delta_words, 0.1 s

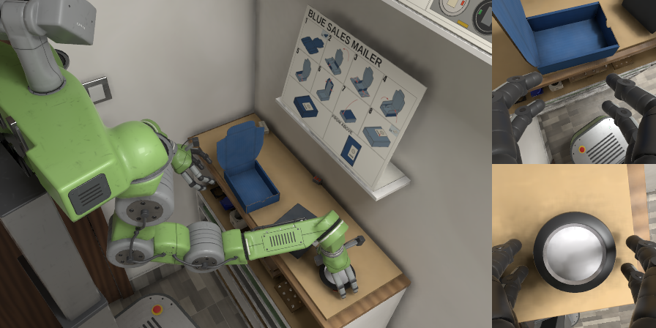R 258 1141 656, 24 97 9, 35 0 -94, 118, tips 18 -67 146, 18 67 147, -18 67 147, -18 -66 146. L -131 1060 963, 64 76 10, 15 0 -99, 71, tips 19 44 147, 18 -44 147, -18 -44 147, -18 44 147. Base. Camera 2050, 0 73 69, 100 0 0

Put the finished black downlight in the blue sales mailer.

R down 15 near 1 tipaway 0t500499500i500500500m500500500r500500500 L left 1 tipaway 0 open 1t500500500i500500500m500500500r500500500 B500500500
